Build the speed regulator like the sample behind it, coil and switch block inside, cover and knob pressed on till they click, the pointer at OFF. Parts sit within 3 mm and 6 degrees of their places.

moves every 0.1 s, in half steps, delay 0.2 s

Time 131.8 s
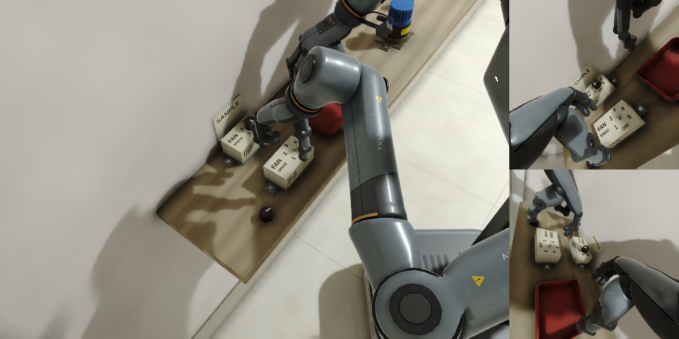C555 R521660422501600500401501490075t517501624i528592625m506592625r487540567e601582488 L497660373500598481581488442071t517497623i528409624m506410624r487460566e538628278

L469532422520482503500
L475540439515486503500
L482542455510490502500
L491538473507492501500
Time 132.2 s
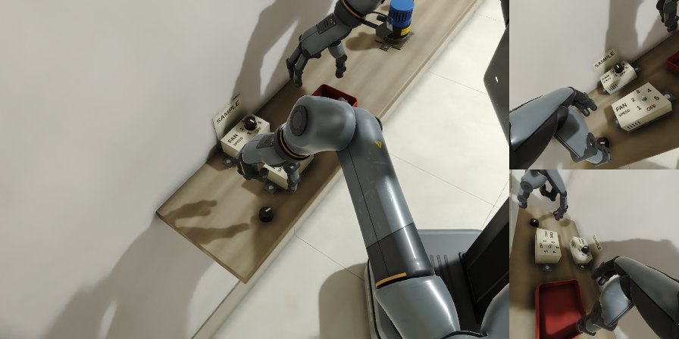C555 R521660422501600500401501490075t517501624i528592625m506592625r487540567e601582488 L491664358500600494587497452071t517497623i528409624m506410624r487460566e547630265

L496528488
L500516496501498502500
hold
hold
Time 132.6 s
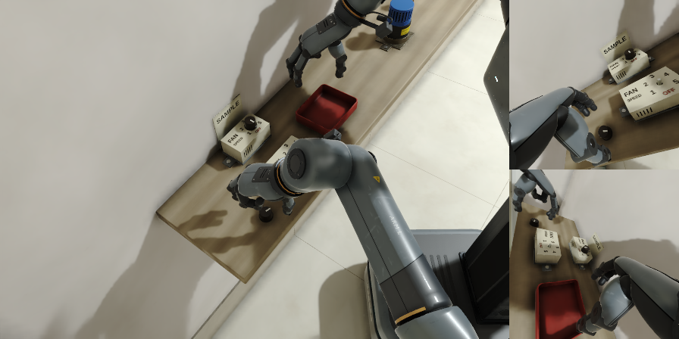C555 R521660422501600500401501490075t517501624i528592625m506592625r487540567e601582488 L488671351500600500590500457071t517497623i528409624m506410624r487460566e553633260

hold
hold
L500502500t500494500i499506500m500505500
hold
L500504500t500494500i499506500m500505500
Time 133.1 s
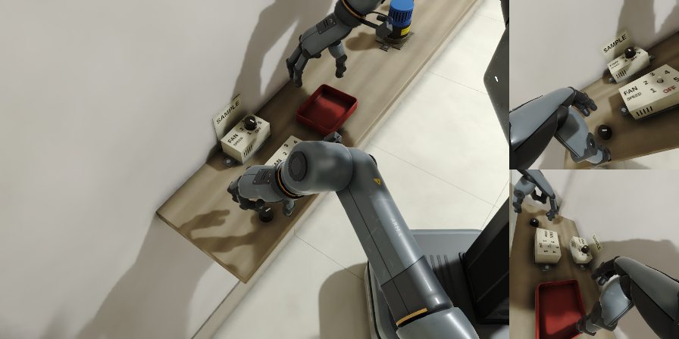C555 R521660422501600500401501490075t517501624i528592625m506592625r487540567e601582488 L488672351499600500590501457069t517496623i527410624m506411624r487460566e553634260

L500504500t500495500i499506500m500505500
L500506500t500495500i499505500m500505500
Lt500495500i499505500m500505500
L500504500t500496500i500505500m500505500
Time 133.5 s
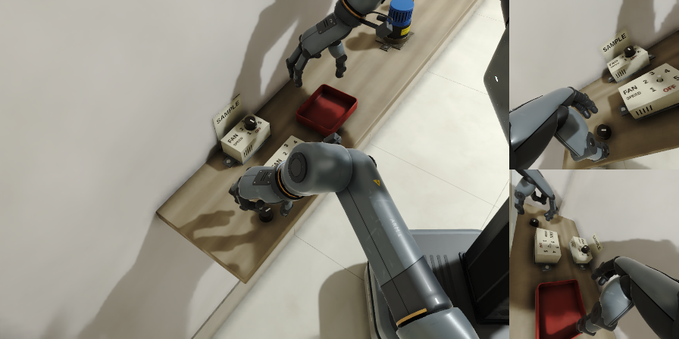C555 R521660422501600500401501490075t517501624i528592625m506592625r487540567e601582488 L488673351499600500590501457056t517490623i527418624m506417624r487460566e554634260

L500504500t500496500i500505500m500505500
L500504500t500496500i500505500m500505500
L500506500t500496500i500505500m500504500
L500514500t500496500i500504500m500504500
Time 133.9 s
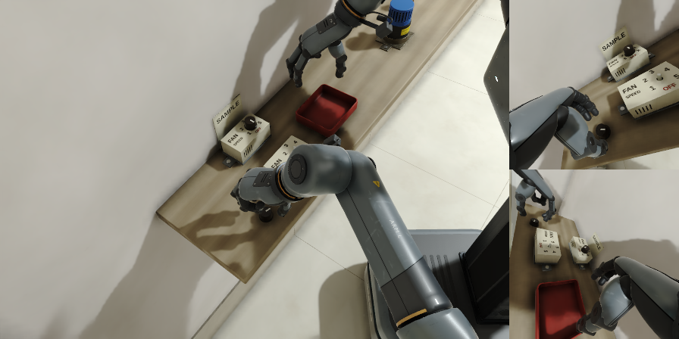C555 R521660422501600500401501490075t517501624i528592625m506592625r487540567e601582488 L488674351499600500590501457045t517485623i526424624m506423624r487460566e554634260

L502522499t500496500i500504500m500504500
L502520499t500496500i500504500m500504500
L500514500t500496500i500504500m500504500
L500508500t500496500i500504500m500504500
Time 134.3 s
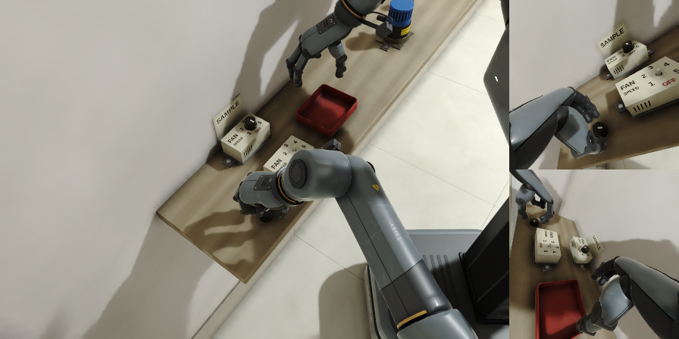C555 R521660422501600500401501490075t517501624i528592625m506592625r487540567e601582488 L488678351499600500590501457034t517480623i526430624m506428624r487460566e555636260

Lt500496500i500504500m500504500
Lt500496500i500504500m500504500
Lt500496500i500504500m500504500
Lt500496500i500504500m500504500
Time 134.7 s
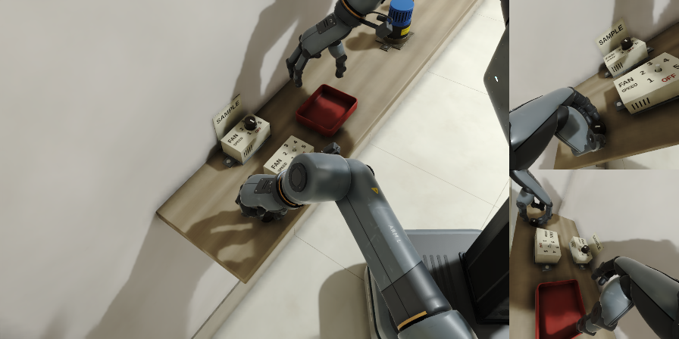C555 R521660422501600500401501490075t517501624i528592625m506592625r487540567e601582488 L488679351499600500590501457025t517475623i525434624m506433624r487460566e555637261

Lt500496500i500504500m500504500
Lt500501500i500501500m500505500
Lt501489497i500505498m500504498r500500499
L500496500t502477492i499510496m500509495r500500497
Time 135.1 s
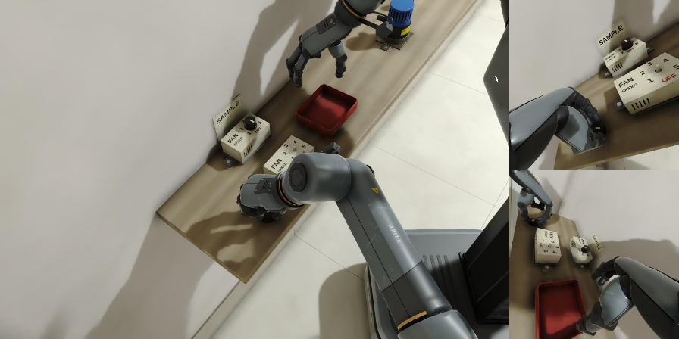C555 R521660422501600500401501490075t517501624i528592625m506592625r487540567e601582488 L488679351499600500590501457020t517474624i525437625m506437625r487460566e555637261

L500492500t503471490i499512496m500510495
L501480502500506500500t503474491i499512496m500511495r500500497
L503470505500512500500t503474491i499513496m500512495r500500497
L506462512500522500500t503474490i499514495m500513494
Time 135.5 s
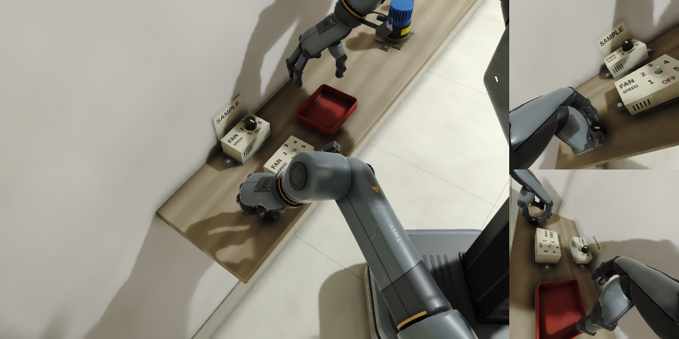C555 R521660422501600500401501490075t517501624i528592625m506592625r487540567e601582488 L488677351499600500589501455016t517470623i525438624m506437624r487460563e554636260

L510460520500532500500t503473490r500500497
L513464525502534499500r500500497
L515470528501534497500t503472489i499514495m500514494e483472502
L515474528500536500500r500499498
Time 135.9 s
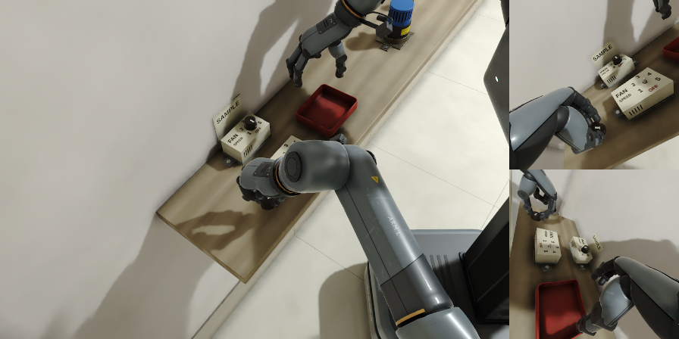C555 R521660422501600500401501490075t517501624i528592625m506592625r487540567e601582488 L490670354499600500580501440016t517470623i525439624m506437624r487460560e553632260

L515478528500536500500t504471488i499515494r500499498
L515482528500534500500
L515482528500534500500
L515484530500536500500m500515493r500498499
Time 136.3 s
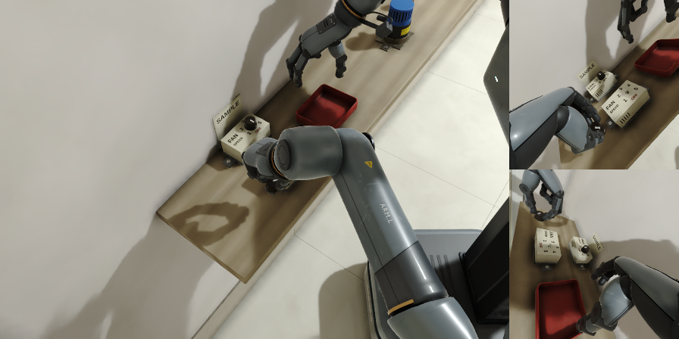C555 R521660422501600500401501490075t517501624i528592625m506592625r487540567e601582488 L493664361499600500562501421016t517470623i525439624m506437624r487459557e549627261

L514484531500536500500
L515486530499534498500
L516488532501534497500
L516490532502536499500
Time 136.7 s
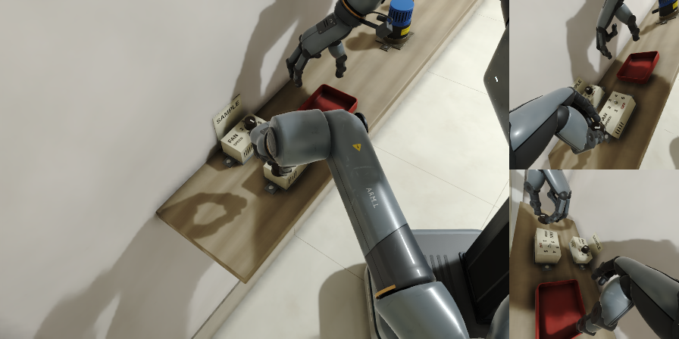C555 R521660422501600500401501490075t517501624i528592625m506592625r487540567e601582488 L496661367499600500539500408016t517470623i525439624m506437624r486457556e545624264

L517492534500536500500
L518494536500534500500
L519498537500534500500
L519504537500534500500
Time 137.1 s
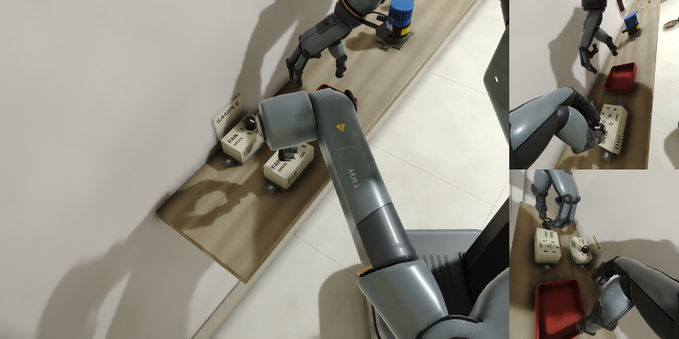C555 R521660422501600500401501490075t517501624i528592625m506592625r487540567e601582488 L501659376499600500510500400016t517470623i525439624m506437624r486457556e540623272

L517512534500530500500
L512520523500522500500
L505522509500514500500
L503516501
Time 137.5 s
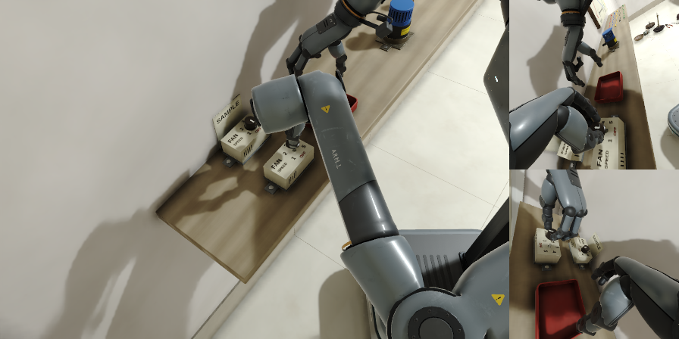C555 R521660422501600500401501490075t517501624i528592625m506592625r487540567e601582488 L504661382499600500489500401016t517470623i525439624m506437624r486457556e536624278

hold
hold
hold
hold
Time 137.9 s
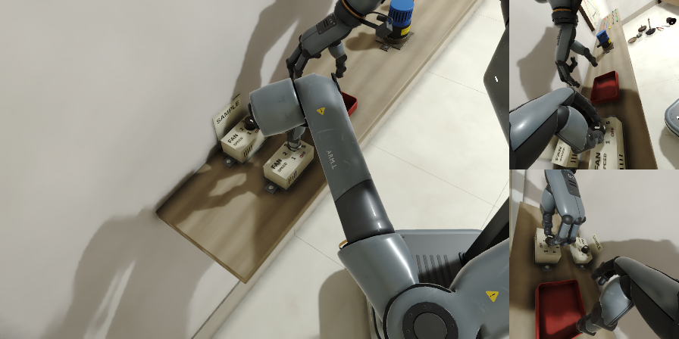C555 R521660422501600500401501490075t517501624i528592625m506592625r487540567e601582488 L504664383499600500485500401016t517470623i525439624m506437624r486457556e536626279

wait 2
L498500501502494499500
L499500503505488497500e505498488
L501502502504490498500
L500504500
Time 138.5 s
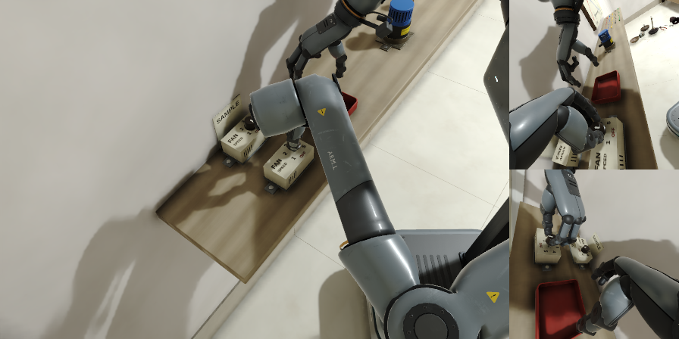C555 R521660422501600500401501490075t517501624i528592625m506592625r487540567e601582488 L504664383500600502489502401016t517470623i525439624m506437624r486457556e537626278

L500506500
L500508500
L500508500
L500508500
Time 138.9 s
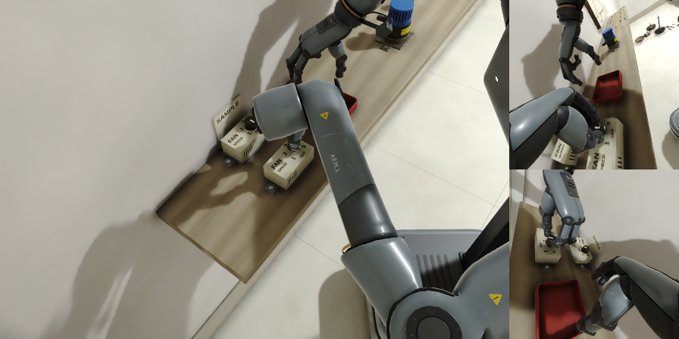C555 R521660422501600500401501490075t517501624i528592625m506592625r487540567e601582488 L504665383500600502491502400016t517470623i525439624m506437624r486457556e537626278

L502508499
L502510499
L500510500
L500508500
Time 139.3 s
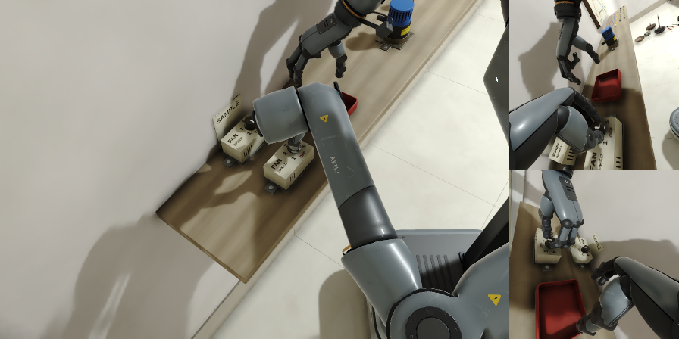C555 R521660422501600500401501490075t517501624i528592625m506592625r487540567e601582488 L504667383500600502491502400016t517470623i525439624m506437624r486457556e537627278

L500504500
hold
hold
L500512500
L500522500
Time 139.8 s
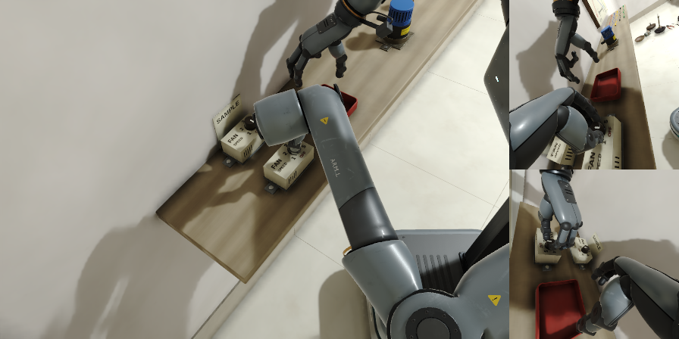C555 R521660422501600500401501490075t517501624i528592625m506592625r487540567e601582488 L504668383500600502491502400016t517470623i525439624m506437624r486457556e537627278

L499528498500500500500
L499534498
L499540498
L499540498
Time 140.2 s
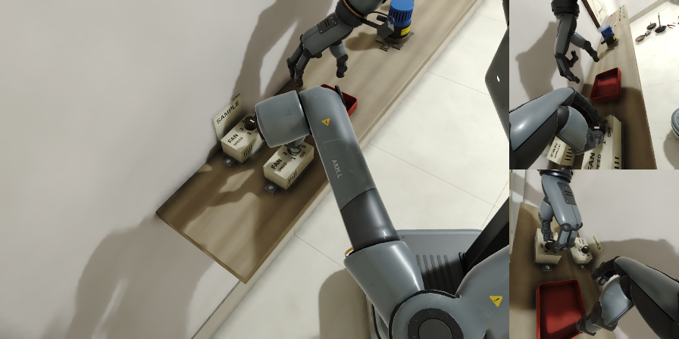C555 R521660421501600500401501490075t517501624i528592625m506592625r487540567e600582488 L504668383499600503491503400016t517471623i525439624m506438623r486457556e538628278

L498540496i499513496m500512496
L498538496
L498528496
L496520497
L497512499
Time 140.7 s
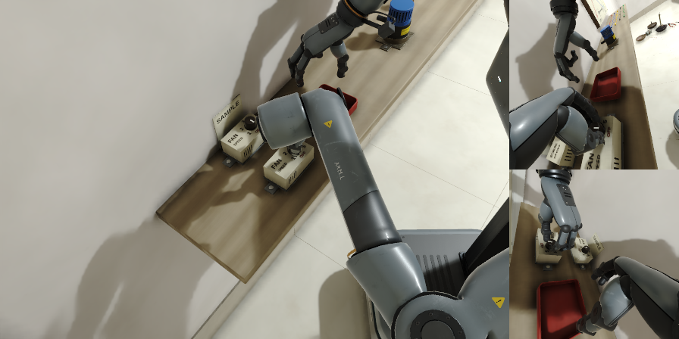C555 R522660421501600500401501490075t517501624i528592625m506592625r487540567e600582488 L504669384498600504491504400016t517472623i525441623m506438622r486457556e538628278

L498508496
L498506496
hold
hold
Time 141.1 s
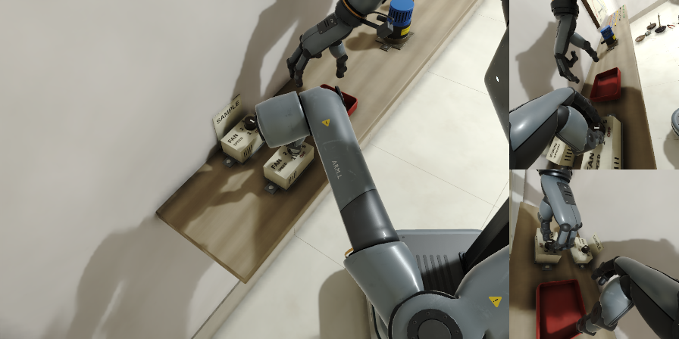C555 R521660422501600500401501490075t517501624i528592625m506592625r487540567e601582488 L504668383500600503491503400016t517471623i525440624m506438623r486457556e538628278

L499504498t502477492i499510496m500510496
L497500499t501492498i500504499m500504499
Lt500501500i500499500m500499500
Lt500501500i500499500
Lt500501500i500498500m500498500
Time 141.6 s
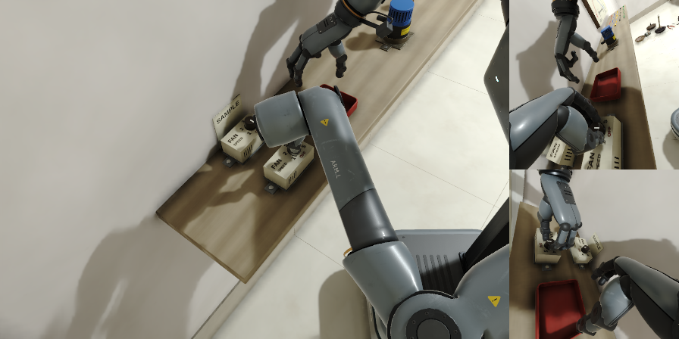C555 R521660422501600500401501490075t517501624i528592625m506592625r487540567e601582488 L504668383500600503491503400017t517472623i525439624m506437624r486457556e538628278

Lt500502500i500498500m500498500
L500498500t500505500i501493500m500494500r500501502
L500492500t500511500i501486500m500488500r500501505
L500478500t500514500i502483500m500484500r500501505
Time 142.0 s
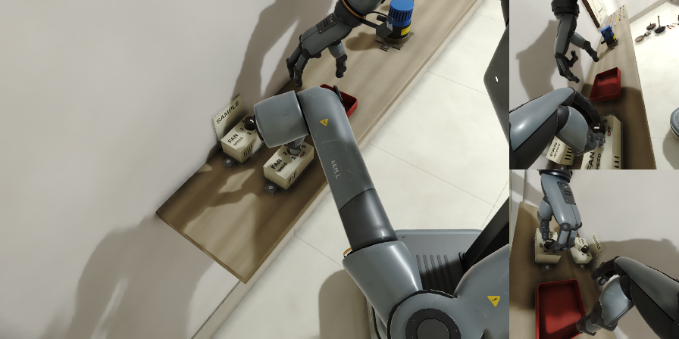C555 R521660422501600500401501490075t517501624i528592625m506592625r487540567e601582488 L504668383500600502491502400024t517475623i525435624m506434624r486457557e538628278

L497466495t500517500i502482500m500482500r500501505
L486452482t500516500i502483500m500483500r500501505
L474444466r500501504
L458438449498500501500r500501503
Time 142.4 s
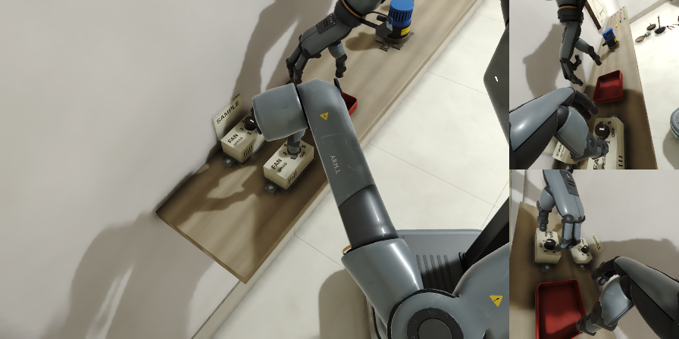C555 R521660422501600500401501490075t517501624i528592625m506592625r487540567e601582488 L504663382500600502491502400058t517491623i527416624m506416624r487459562e537626278

L448436439
L443436433497500499500
L446440433r500500501
L450448438
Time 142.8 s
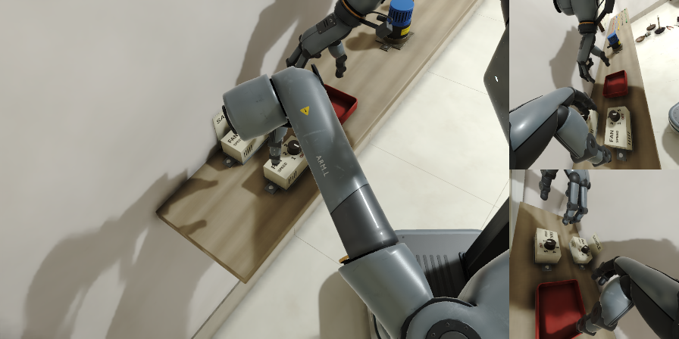C555 R521660422501600500401501490075t517501624i528592625m506592625r487540567e601582488 L494649371499600502491502400075t517499623i528408624m506408624r487460566e537620274

L457458448
L469470462498500501500
L478480475e497480499
L490490489
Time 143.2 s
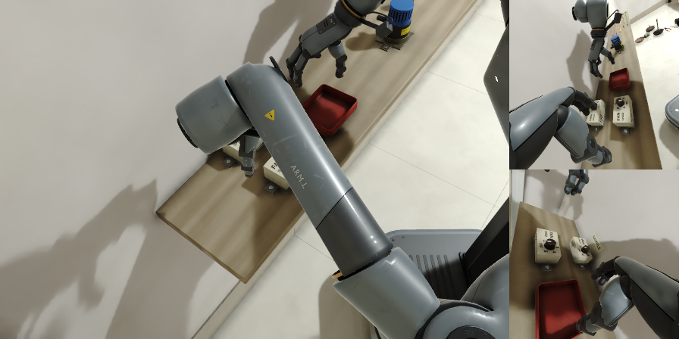C555 R521660422501600500401501490075t517501624i528592625m506592625r487540567e601582488 L483638357499600501491501400075t517499623i528408624m506408624r487460567e537613272

hold
L500500500
hold
hold
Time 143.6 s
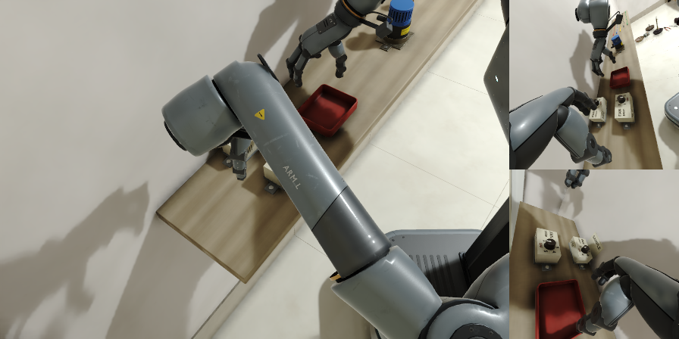C555 R521660422501600500401501490075t517501624i528592625m506592625r487540567e600582488 L482636356499600501491500400075t517499623i528408624m506408624r487460567e537612271

hold
hold
hold
hold
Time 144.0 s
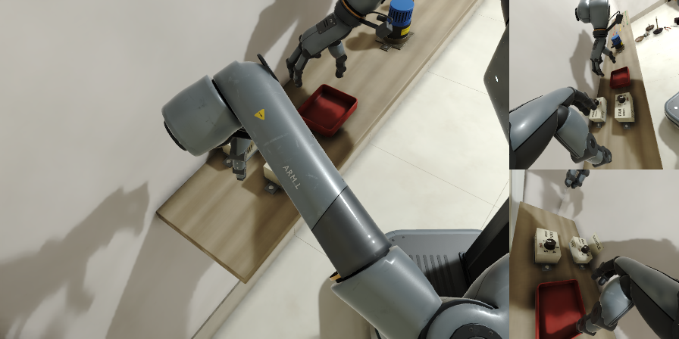C555 R521660422501600500401501490075t517501624i528592625m506592625r487540567e600582488 L482636356499600500491500400075t517499623i528408624m506408624r487460567e537612271

hold
hold
hold
hold
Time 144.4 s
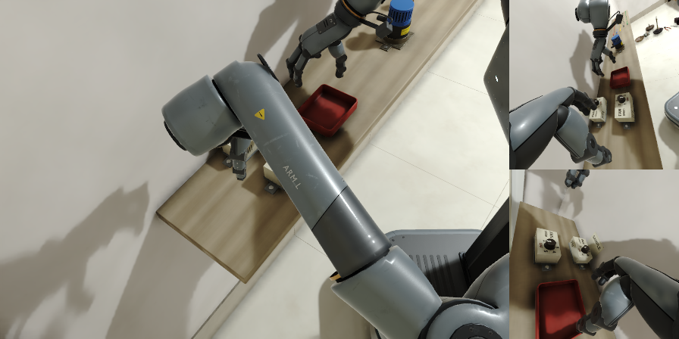C555 R521660422501600500401501490075t517501624i528592625m506592625r487540567e600582488 L482636356499600500491500400075t517499623i528408624m506408624r487460567e537612271

done
